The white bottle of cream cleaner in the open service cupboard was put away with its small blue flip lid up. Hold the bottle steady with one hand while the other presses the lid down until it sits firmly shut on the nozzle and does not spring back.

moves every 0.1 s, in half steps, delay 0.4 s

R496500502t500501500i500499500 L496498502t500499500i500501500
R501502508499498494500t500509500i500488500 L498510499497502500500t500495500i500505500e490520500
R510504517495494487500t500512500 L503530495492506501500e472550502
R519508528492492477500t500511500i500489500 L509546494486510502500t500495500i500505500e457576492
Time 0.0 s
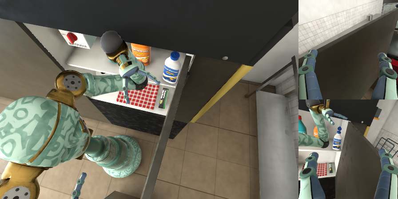C567 R470592237552507585582469452083t500451596i500549597e416631167 L493592296552517416415522452083t500550596i500451597e485645336

R525512537492490470500t500508499i500490499 L511556498483510503500t500496501i500506502e450586474
R528514544490488466500t500507500i500489500 L513560506483508503500t500484502i500525502e444582465
R527516548490490466500i500489500 L510558514486504502500t500495501i500510501
R525516552490490466500t500506500i500488500 L508554523488502504500t500485501i500524499
R523518555488490465500t500506500i500489500 L509548533491498506500t500508498i500487497
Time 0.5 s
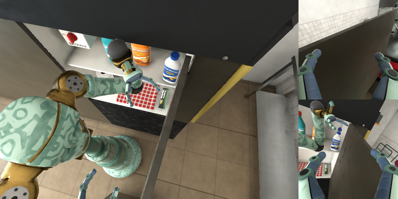C567 R473593242549504587580457457063t500463597i500536597e421634168 L495600295547512413412517455076t500544597i500457597e479655336

R525518559488492465500t500507500i500495500 L509544543494494505500i500485498
R526520560490492466500t500507500i500496500 L509542553495490507500
R524520563490492466500t500507500 L509538560497486508500e466518503
R525520566490492466500t500508498i500485495 L507534566498484506500
R523522568488494465500t500505500i500499500 L506530572500480507500
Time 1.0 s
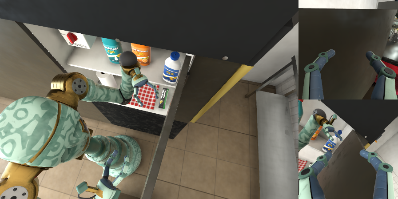C567 R481598255540498592564429470038t500472597i500520597e437641177 L498615300546503411411508455053t500535598i500471599e464672329

R521522571488494465500t500510497i500487495 L505528577503478510500
R521522575490494466500t500500501i500506502 L507528581506474509500
R521522578490496466500 L508526583506472509500
R521520578488496465500 L506526585506470509500e465498539
R520520580488496465500 L508526583508468510500e464498538
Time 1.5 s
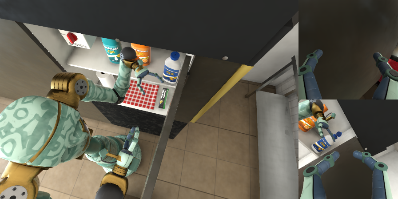C567 R489604274532495595539410482019t500482596i500513596e450647190 L501625318559505419419502441073t500542596i500458597e454677332

R519520584488498465500 L507528581508466510500
R519520584487498466500 L509532575508464510500
R519518584489498468500 L511534568509464509500
R518516586490500466500 L510538558507464507500
R515514576490500469500 L510538546505468506500
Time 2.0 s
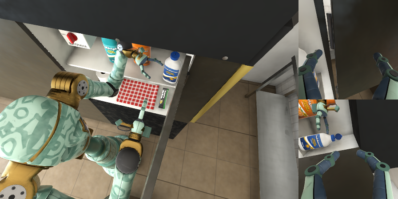C567 R495610296526496596507400493024t500482597i500517597e461648206 L504633342578515439438499421073t500542596i500458597e445677341

R509510560490500476500 L508534530504476505500
R504504537493500485500 L505522513500484503500
R498500513 L499508502
hold
R495498497
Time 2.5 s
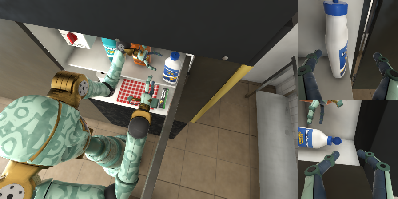C567 R501615319524498597477403504024t500482597i500517597e468644223 L508643360591525467466500406073t500542596i500458597e440678342

hold
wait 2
R492496497 L495496497
hold
L495496497
hold
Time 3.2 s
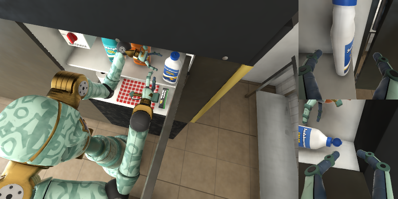C567 R501616323524499597473404506024t500482597i500517597e469643227 L509646361592525472471500404073t500542596i500458597e439679340

hold
L523506499502492504500
L550514498503486507500
L558516494501488506500
L552516488t500495500i500504500
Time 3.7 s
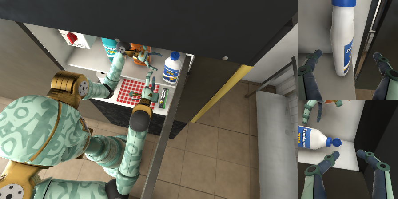C567 R501616323524499597473404506024t500482597i500517597e469643227 L508645361592525472471500404073t500542596i500458597e439679340

L540512489500498500500
L526508491t500495500i500504500
L512502494i500504500
L503500495i500504500
Lt500499500
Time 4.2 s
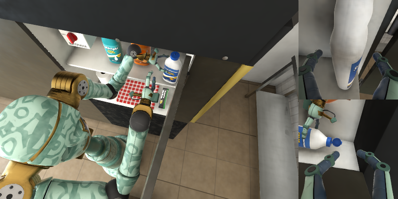C567 R501616323524499597473404506024t500482597i500517597e469643227 L522649360593529479478500402069t500540596i500459597e444678339

L498498499i500505500
Lt500488500i500520499
Lt500497500i500505500
Lt500498500i500505500
Li500505499
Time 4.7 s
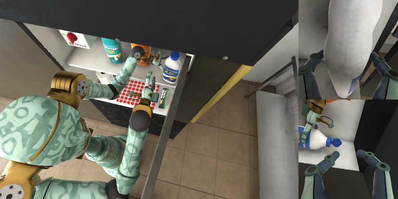C567 R501616323524499597473404506024t500482597i500517597e469643227 L525651359593529479479500402060t500536596i500465597e446678338

Lt500486499i500525493
Lt500472493i500539480
Lt500466488i500542472
Li500540473
Lt500465486i500542471
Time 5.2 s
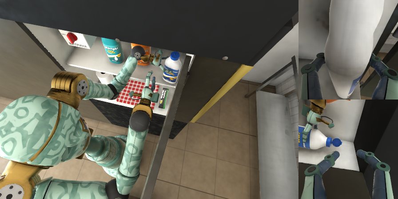C567 R501616323524499597473404506024t500482597i500517597e469643227 L525650359593529479479500402045t500532597i500476597e446678338

Li500542470
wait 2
Rt500506500i500494500 L493488495
L488482489500504500500
Rt500506500 L477480477501512498500
Rt500506500i500494500 L462482466501518498500e494504498
Rt500506500i500494500 L448486456500524500500
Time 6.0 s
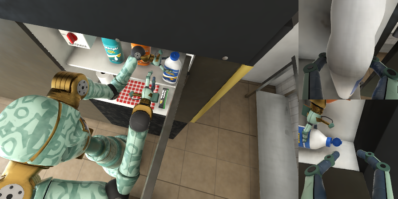C567 R501616323524499597473404506024t500482597i500517597e469643227 L525651359593529479478500402039t500529596i500479596e446678338

Rt500506500i500494500 L438492449500530500500
Rt500506500i500494500 L433494446500532500500
Rt500505500i500494500 L430496446500532500500
Rt500505498i500493497 L431496449500532500500
Rt500515491i500479486 L436496453498530499500
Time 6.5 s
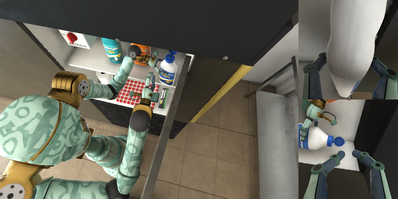C567 R501616323524499597473404506008t500491597i500509597e469643227 L518647352590530468466500406039t500529596i500479596e444679338

Rt500518489i500475482 L445496459498526499500
Rt500509496i500486493 L455496466500520500500
Rt500503498i500494497 L468496475500514500500
Ri500494497 L478496482500510500500e487498505
L487496491500506500500e490498508
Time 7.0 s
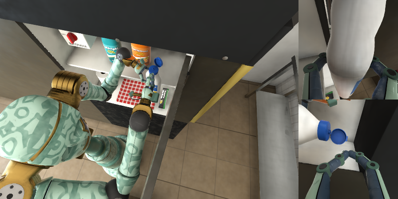C567 R501616323524499597473404506000t500497596i500504597e469643227 L501647338577529443440500420039t500529596i500479596e434681336

hold
R495498497i500494497
Rt500504498
Rt500503498
hold
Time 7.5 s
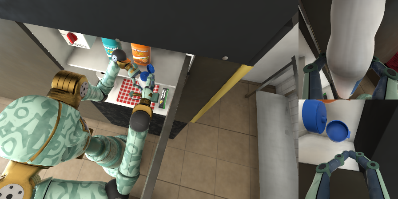C567 R501616323524499597473404506000t500497596i500504597e469643227 L494647332569530434431500428039t500529596i500479596e430682336

R501494513496500499500
R514486539487500501500
R519486553484500501500
R515494555
R508500545i500495497
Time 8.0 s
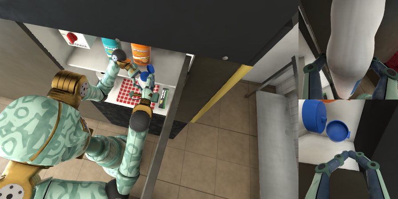C567 R501616323524499597473404506000t500496596i500504597e469643227 L494647332569530434430500428039t500529596i500479596e430682336

R504500529
R490498518i500495498
R468496507
R456494503
R454494502
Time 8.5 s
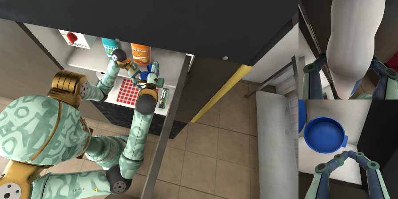C567 R506614336524507597473405514000t500496596i500504596e472634239 L494647332569530434431500428039t500529596i500479596e430682336

R457496499
R457502495t500503498
R463508494
R474514492
R483516493
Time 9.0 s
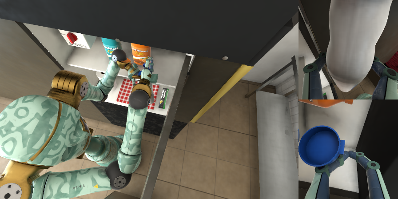C567 R500614339524507597473405513000t500496596i500504597e471636242 L494647332569530434431500428039t500529596i500479596e430682336

R491516496
R494514498
Rt500501499i500495497
hold
Ri500494497
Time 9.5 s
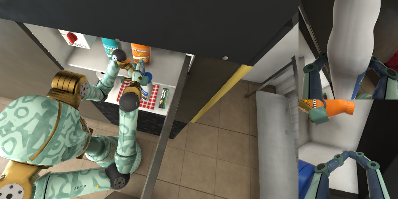C567 R492616338524507597473405513000t500496595i500504597e469642241 L494647332569530434430500428039t500529596i500479596e430682336

R497494493
R496476488t500499499
R494470488
hold
R495494497
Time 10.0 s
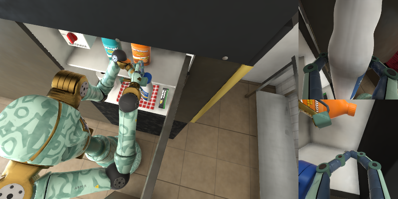C567 R491618338524507597473405514000t500499595i500506597e469643240 L494648332569530434431500428039t500529596i500479596e429682336

hold
Rt500498501i500501501
R494496491 L500496503500498500500
R490496476 L509494509502494501500
R488496462t500500501i500499500 L522494518502488501500
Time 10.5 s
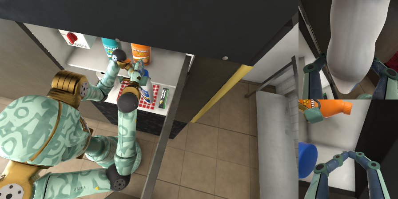C567 R491613336524507597473405514000t500496595i500504596e470640240 L494647332569530434431500428039t500529596i500479596e430682336

R484494452t500501500 L534496528503480502500
R482496449500502500500t500493500i500507500 L545494537503474502500
R480498449t500494500 L555494543503472502500
R480500449500502500500t500491500i500510500 L559496548503470502500
R478502448500504500500 L560496550503468502500
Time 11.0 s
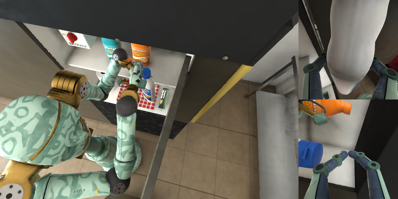C567 R490613332524507597474405514000t500494596i500505597e470641236 L497647334572531437434500425039t500529596i500479596e431681337

R478502448500506500500t500494500i500507500 L557494547502468501500
R480500449t500497500i500504500 L549496544502470501500
R482498453501504498500t500496501i500505500 L540498540502474501500
R481500457500504500500t500497500i500503500 L530500533500478500500
R482500463500504500500t500495500i500505500 L518504523500484500500
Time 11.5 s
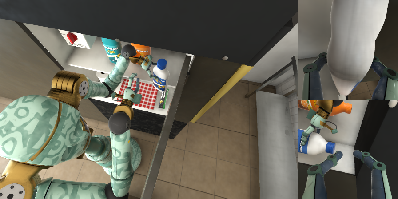C567 R486613318527507596474404514017t500486596i500513597e468645224 L513647347585534459456501410039t500529596i500479596e439678342

R485498470 L509508511501492498500
R487498476500502500500t500495500i500505500 L502508504
R490498483500502500500i500504500 L497504500
R492498490 L494502498
R496498495
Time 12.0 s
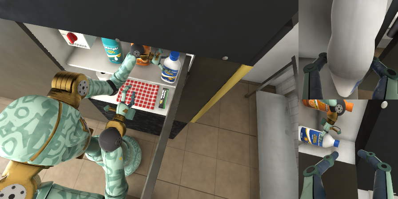C567 R482614306531507595475404515029t500480596i500519597e464648215 L524648358591536479477501403039t500529596i500479596e445676343

hold
hold
hold
hold
Rt500494500i500506500 L497502498t500473492i500536481
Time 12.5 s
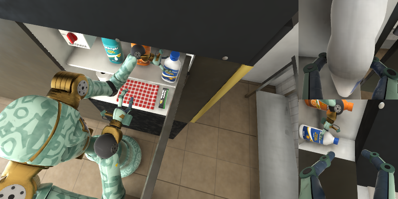C567 R481613302532507595475405516038t500475596i500524597e463648212 L525650359592535480479502402039t500529596i500479596e445677342

Rt500487500i500513500 Lt500490499i500514497
Lt500501500i500499500
L500500497t500503500i500497500
Lt500505500i500497500
Lt500514500i500485500
Lt500508500i500483499
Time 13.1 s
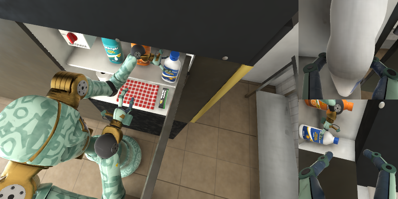C567 R481613303532507595475405516049t500470596i500529597e463648212 L525650359592535480478502402040t500529596i500478596e445677342

Lt500504500i500489500
Lt500498500i500497500
hold
Rt500497500i500503500 L494498498t500503500i500497500
L484492499e501502496
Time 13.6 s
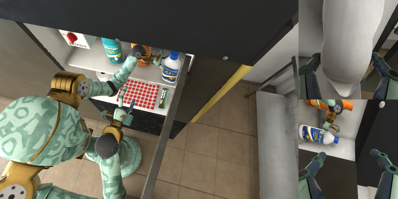C567 R481613302532507595475404516064t500462596i500537597e463648212 L525651359592535480478502402065t500540596i500465597e445677342

Rt500496500i500505500 L468486500t500504500i500496500
Rt500496500i500504500 L453482504
Rt500496500i500505500 L443478504t500504500i500496500
Rt500496500i500504500 L435476499497502500500
Rt500497500i500505500 L432476489497506500500t500504500i500496500
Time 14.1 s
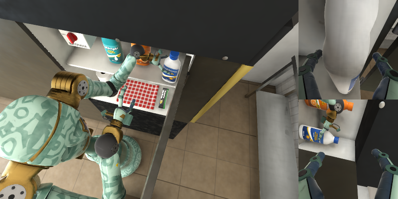C567 R481613303532507595475404516068t500460596i500539597e463648212 L524650359592535480478502402071t500541596i500459597e445677342

Rt500495500i500505500 L432480472499512502500t500504500i500496500
L438486456500518500500
L449494444500520500500
L458500441500522500500
L468500451500520500500
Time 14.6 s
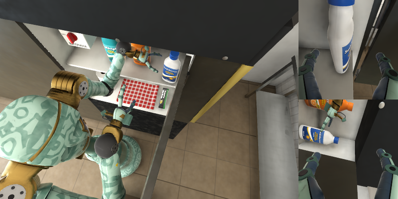C567 R481613303532507595475404516083t500454596i500547597e463648212 L507644358591535477475500403083t500547596i500453597e438678343

L478500462500514500500
L488500479500508500500
hold
hold
hold
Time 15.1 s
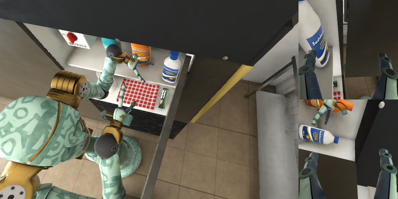C567 R481613302532507595475404516083t500450596i500550597e463648212 L496644345585535461459500409083t500550596i500451597e431680340

hold
hold
hold
hold
hold
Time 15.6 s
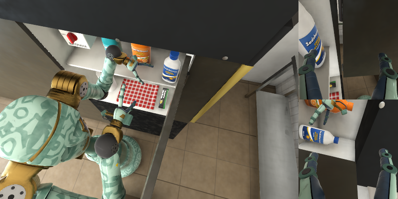C567 R481613303532507595475404516083t500450596i500550597e463648212 L495644343584535459456500410083t500550596i500451597e430681339

hold
hold
hold
hold
hold
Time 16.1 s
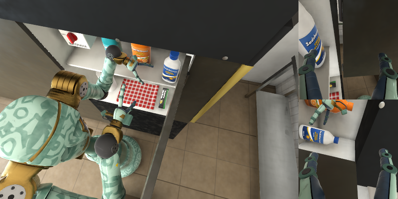C567 R481613303532507595475404516083t500450596i500550597e463648212 L495644343584535459456500410083t500550596i500451597e430681339

done
